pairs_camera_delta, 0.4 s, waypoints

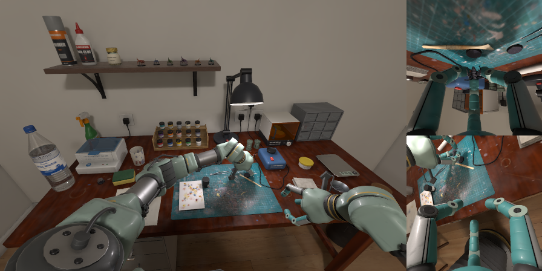R 292 225 559, -23 31 93, 53 83 -15, 46, tips 0 -31 147, 27 15 147, -26 15 146. L 224 157 826, 48 43 77, -87 13 47, 16, tips 0 19 146, 16 -9 146, -9 -5 146. Camera 1372, 0 -85 -53

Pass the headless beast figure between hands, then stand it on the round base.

R: position x=+0 y=+0 z=+0 thumb thumb_x=+0 thumb_y=+0 thumb_z=+0 index index_x=+1 index_y=+1 index_z=+0 middle middle_x=+0 middle_y=+0 middle_z=+0 | L: position x=+0 y=+17 z=+8 rotation rx=-1.4 ry=+0.0 rz=+0.0 grip=-15 thumb thumb_x=+0 thumb_y=-2 thumb_z=-1 index index_x=-4 index_y=+3 index_z=-2 middle middle_x=+3 middle_y=+0 middle_z=-1
